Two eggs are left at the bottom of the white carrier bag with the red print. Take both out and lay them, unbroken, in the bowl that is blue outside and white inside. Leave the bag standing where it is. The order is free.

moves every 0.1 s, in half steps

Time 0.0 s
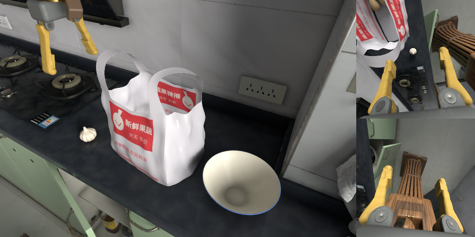C540 R422560266500600500450500414100e360503220 L445559368500600499449499414100e386470332

R496500501 L496500501500500500462
L507494506498492499500
L524486511498480501500
L543480516496468501500
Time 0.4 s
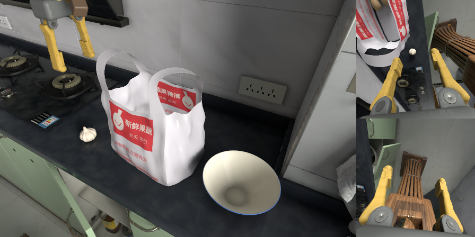C540 R422560266500600500450500414100e360503220 L447558369499600498455498411062e387470332

L555478519494460500500
L558480522492456500500
L560482523492454500500
L560486523494454500500
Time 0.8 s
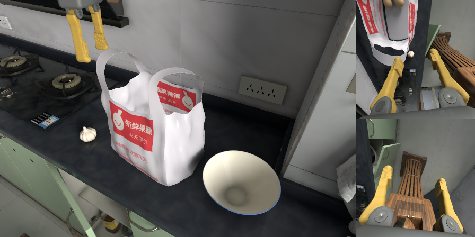C540 R422560266500600500450500414100e360503220 L457555372500600494480494402062e395473336

L560488523494454500500e578546511
L560490523494454500500
L560492525492454500500
L560494525492454500500
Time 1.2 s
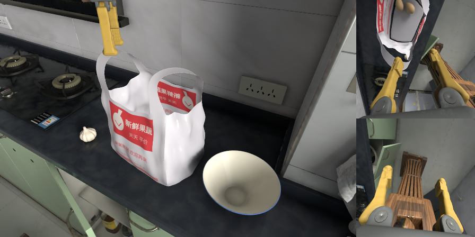C540 R422560266500600500450500414100e360503220 L468553376501599490507490401062e404478339

L558494524492454500500
L558494524494454500500
L560494525494454500500
L560496525494454500500
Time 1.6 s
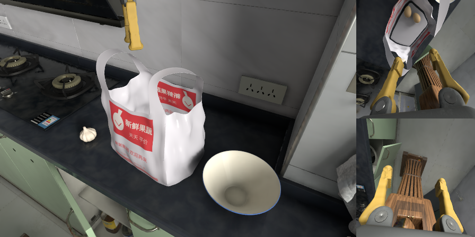C540 R422560266500600500450500414100e360503220 L479552380504599486534486407062e412482345

L560496525492456498500
L556496524492458498500e558560531
L550494522494462498500
L535496516496470499500
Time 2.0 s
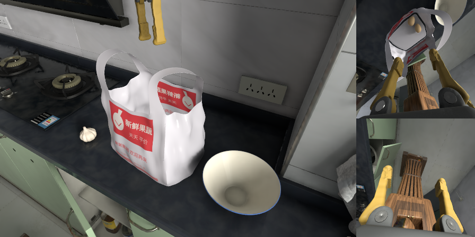C540 R422560266500600500450500414100e360503220 L489552384507598484555482419062e419489351

L518498509
hold
hold
hold
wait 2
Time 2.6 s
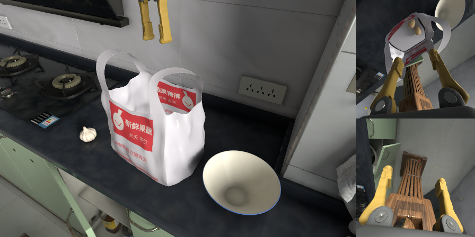C540 R422560266500600500450500414100e360503220 L491552384509598483559482422062e421490353

hold
L493498502
hold
hold
hold
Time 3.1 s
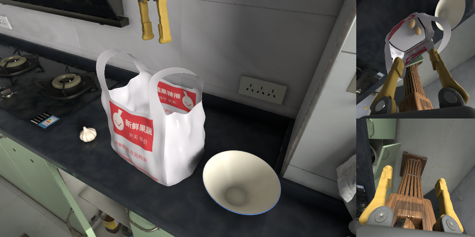C540 R422560266500600500450500414100e360503220 L491552384509598483559482421062e420490353

hold
R496502501 L496502501
R496510501e513530506 L496510501e520538501
R496524501e513544506 L496524501e520552501
R495540503e515560506 L496540501e520568501
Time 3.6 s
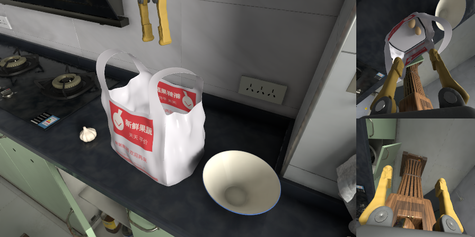C540 R422561266500600500450500414100e360505220 L491553384509598483559482421062e420492353

R497552503e515570506 L495554503e520576501
R497564503e515578504 L495566503e523582500
R498562501e515576504 L496562501e521582500
R498560501e515576504 L496560501e521582500
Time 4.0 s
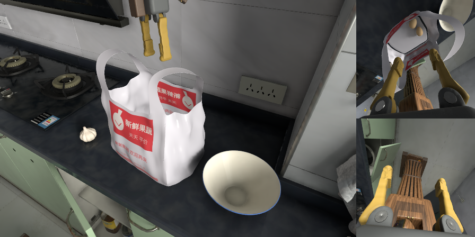C540 R422572266500600500450500414100e360514220 L490564385509598483559482422062e421501352

R498554501e513572506 L496554501e518580501
R496554501e513574506 L496552501e518580501
R496554501e513574506 L496554501e518580501
R496554501e513574504 L496554501e518580501
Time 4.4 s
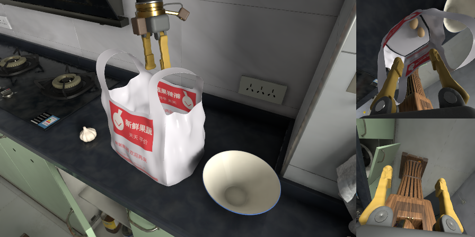C540 R422582266500600500450500414100e360524220 L490573385509598483559482421062e421511352

R496556501e513574504 L496556501e521580500
R497552503e513572506 L496552501e520578501
R497550503e513570506 L496550501e518578501
R497552503e513572506 L496552501e518578501
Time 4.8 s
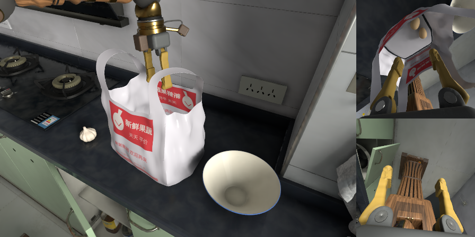C540 R422591266500600500450500414100e360533220 L490583384509598483559482421062e421520352

R496552501e513572506 L496552501e518578501
R496548501e513570506 L498548501e518578501
R498538501e510564507 L498538501e518574503
R498524501e510548507 L496524501e516558502
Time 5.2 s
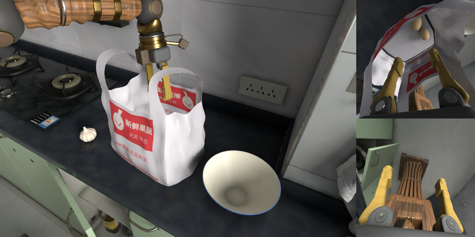C540 R422599266500600500450500414100e360542220 L491591384509598483559482421062e421529353

Re512534508 Le516540500
L496502501
hold
hold
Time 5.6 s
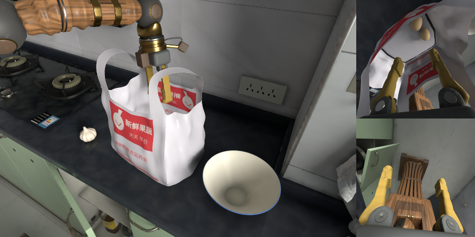C540 R422601266500600500450500414100e360544221 L490593384509598483559482421062e421531353

hold
hold
L506520493494498500500
L516544486486494498500
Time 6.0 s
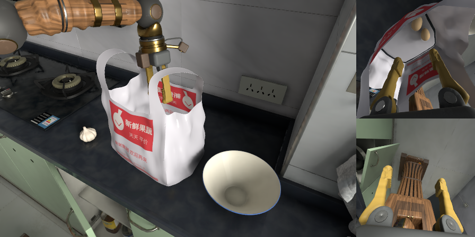C540 R422601266500600500450500414100e360544220 L490593384509598483559482421062e421532353

L525578476482492497500
L529598469481492495500
L523610463487494496500e545568496
L516610463490496497500e542570485
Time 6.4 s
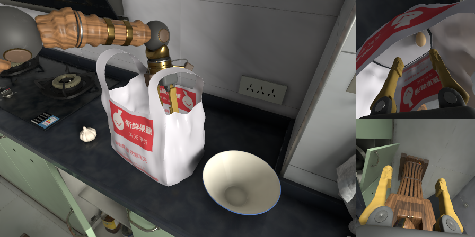C540 R422601266500600500450500414100e360544220 L496608379511596473562472427062e425538355

L507594469
L503572476
L498542485
hold
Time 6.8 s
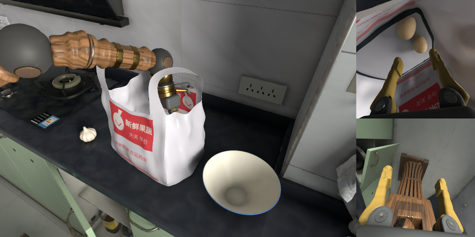C540 R422601266500600500450500414100e360544220 L497622375512595472563471428062e429543353

hold
hold
hold
L505514491510498503500
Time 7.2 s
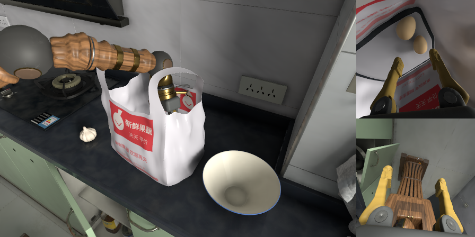C540 R422601266500600500450500414100e360544220 L497623374512595472563471428062e429543352

L514530479519498505500
L521546469529500508500
L524552465531500507500
L518554472526500505500
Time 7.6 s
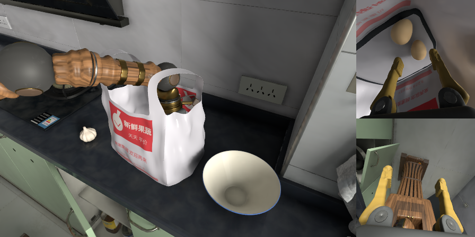C540 R422601266500600500450500414100e360544220 L501630370508599485564483425062e431550345

L512554480516498502500
L505550491
L501546496502500501500
L498530499
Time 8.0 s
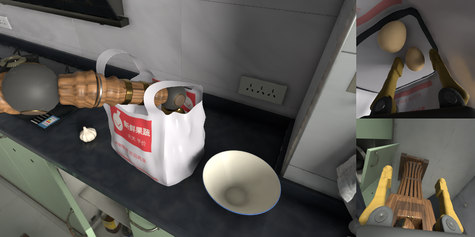C540 R422601266500600500450500414100e360544220 L503639367507599492565490424062e433557342

hold
hold
L496502501501500498476
hold
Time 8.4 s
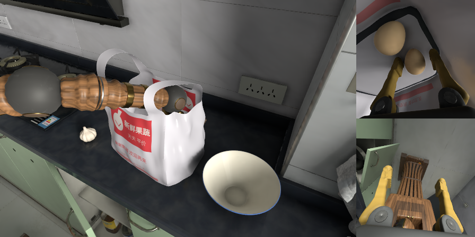C540 R422601266500600500450500414100e360544220 L503640367506600493564490424062e433558342

hold
L498502501498500499500
L496500501
hold
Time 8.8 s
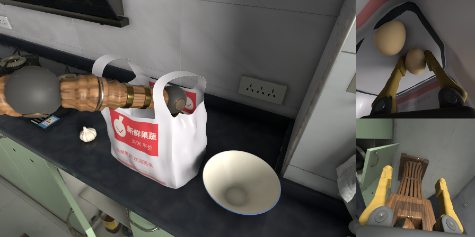C540 R422601266500600500450500414100e360544220 L503641367506600493564490424039e433558342

hold
hold
L496500501500500500495
hold
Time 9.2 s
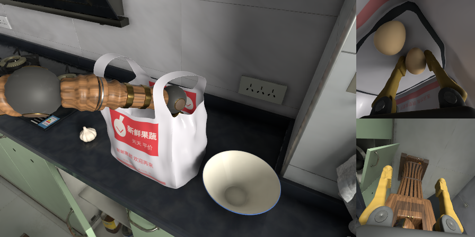C540 R422601266500600500450500414100e360544220 L503641367506600493564490424039e433558342

hold
hold
hold
hold
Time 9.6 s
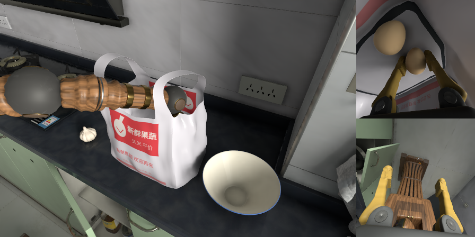C540 R422601266500600500450500414100e360544220 L503641367506600493564491424039e433558341

L495478503498500499500e508524502
L492458508496500499500
L484434519487500494500
L475422528479500492500
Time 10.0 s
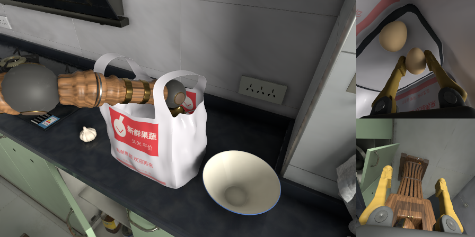C540 R422601266500600500450500414100e360544220 L503637367507599491564489424039e432555342

L468416541470500490500
L467410545469502491500
L472396548477502494500e490464559
L478380550487502496500e489472547
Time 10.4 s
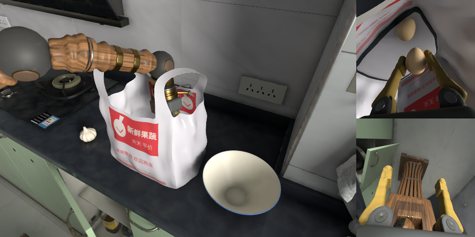C540 R422601266500600500450500414100e360544220 L498620375512596474563472427039e428542352

L482370549e489478539
L483366547e491482539
L482370543e494486538
L481376538e494490536
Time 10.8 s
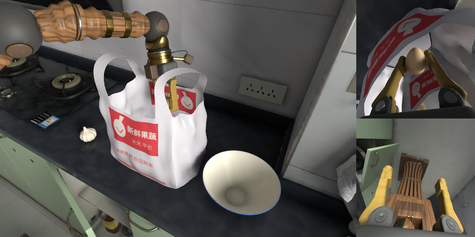C540 R422601266500600500450500414100e360544220 L496598383513595472562470428039e423535359

L472380527502502499500e488484522
L459384513504502495500e479474500
L446386485507506491500e464458465
L438394456511508489500
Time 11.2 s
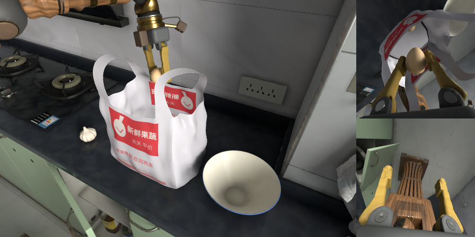C540 R422601266500600500450500414100e360544220 L490578386515595473561470427039e417527360

L438412423514510487500
L439436398514510485500
L446462379514510485500e440484373
L457486372514510485500e445502369
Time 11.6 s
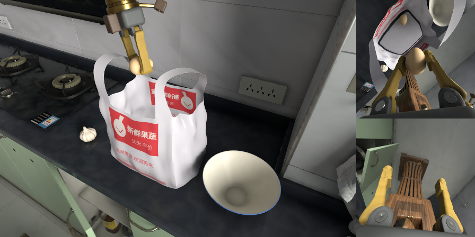C540 R422601266500600500450500414100e360544221 L481566370522595480554471421039e402516342

L483518373517512484500e466526376
L514546383517512482500
L544572402520514481500
L565584423518514480500
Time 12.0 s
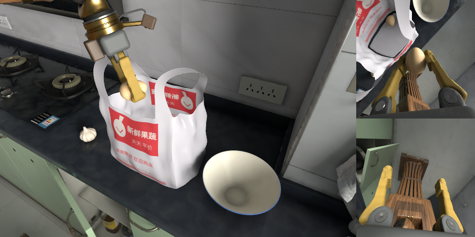C540 R422601266500600500450500414100e360544220 L481571350531594489545475414039e394520323

L579594441518512480500
L586598453516512480500e568578463
L591600463516512480500
L595600470516512480500
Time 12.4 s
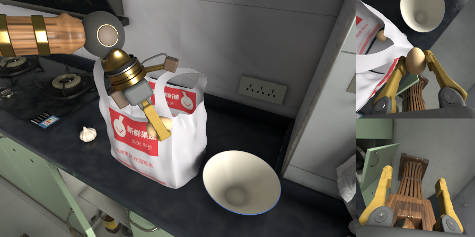C540 R422601266500600500450500414100e360544220 L496588340540591496536480409039e401529316

L598600477516510481500
L598600484514510481500
L597598487513510483500
L596598489513510483500e589616514
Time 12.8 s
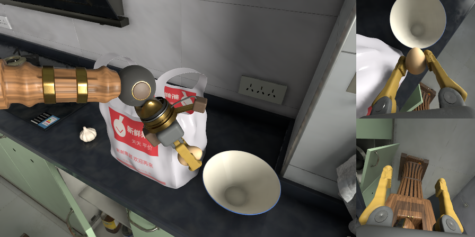C540 R422601266500600500450500414100e360544220 L513605336549587501529485405039e412541315

L595594493513510483500e588626520
L590590496513508485500
L573574499510506486500
L553554502507504490500
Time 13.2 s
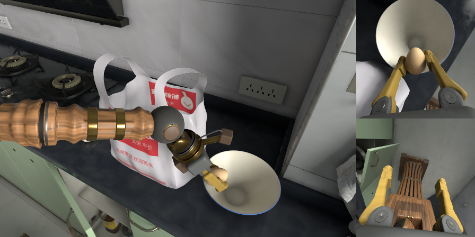C540 R422601266500600500450500414100e360544220 L527620335555584505523490403039e423557318

L528528504
L511510505501502496500
hold
hold
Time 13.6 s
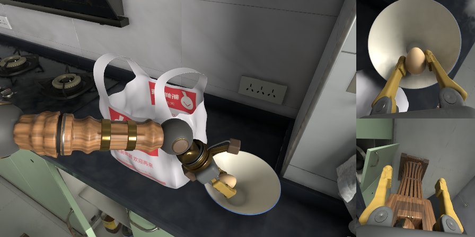C540 R422601266500600500450500414100e360544220 L533626334558582506521492403039e426562320

hold
hold
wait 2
L495494505
hold
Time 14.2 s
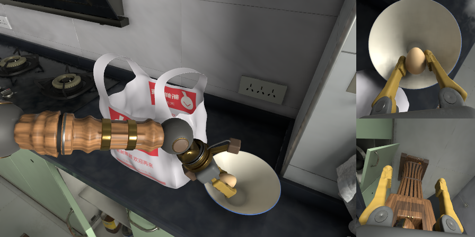C540 R422601266500600500450500414100e360544220 L533625334558582506521492403039e426562320

hold
hold
L501508502
L511522505
L519536507
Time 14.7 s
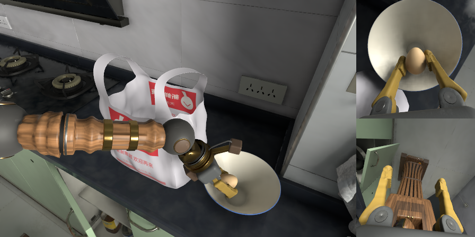C540 R422601266500600500450500414100e360544220 L534626335558582506521492403039e427563321

L523540508
L519536507
L513528506
L505520505
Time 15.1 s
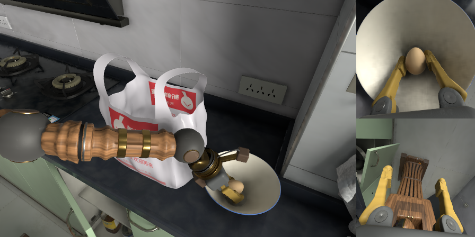C540 R422601266500600500450500414100e360544220 L540634335557582506521492403039e431571326

L501514504
hold
hold
L488496505
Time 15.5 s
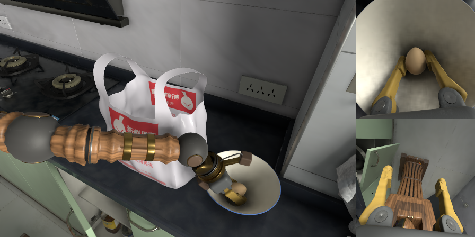C540 R422601266500600500450500414100e360544220 L542636335557582506521492403039e433575329

hold
hold
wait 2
L485496502
hold
